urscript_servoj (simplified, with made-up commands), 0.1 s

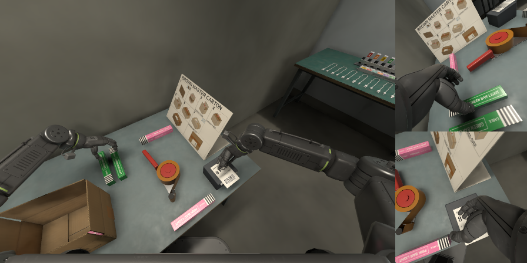R joints 54 48 -76 110 71 -65 83, 415 -91 149, -50 53 -68, 75 -12 -65, 40, tips 13 13 105, 18 65 105, 4 65 105, -10 66 102, -23 68 91. L joints 21 63 -27 79 97 -61 -51, 480 407 133, -10 -5 -99, -70 71 3, 56, tips 13 -5 105, 17 -73 105, 3 -73 105, -10 -74 102, -23 -74 92. Torso joints 799. Base. Head 0 50. Camera 130 1 705, 64 0 -77, 0 -100 0
right: servoj([0.9350, 0.8407, -1.3343, 1.9133, 1.2395, -1.1430, 1.4547])
right: rq_move(129)
right: set_thumb([0.013, 0.013, 0.105])
right: set_index([0.018, 0.065, 0.105])
right: set_middle([0.004, 0.065, 0.105])
right: set_ring([-0.010, 0.066, 0.102])
right: set_little([-0.023, 0.068, 0.091])
left: servoj([0.3623, 1.0981, -0.4771, 1.3816, 1.6920, -1.0711, -0.8973])
left: rq_move(79)
left: set_thumb([0.013, -0.005, 0.105])
left: set_index([0.017, -0.073, 0.105])
left: set_middle([0.003, -0.073, 0.105])
left: set_ring([-0.010, -0.074, 0.102])
left: set_little([-0.023, -0.074, 0.092])
set_torso([0.799])
set_base([0.000, 0.000, 0.0000])
set_head([-0.0010, 0.8711])

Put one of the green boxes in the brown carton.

right: rq_move(131)
left: servoj([0.4306, 0.9742, -0.4959, 1.1754, 1.6953, -1.1396, -1.2705])
left: rq_move(77)
left: set_index([0.017, -0.074, 0.105])
left: set_middle([0.003, -0.073, 0.106])
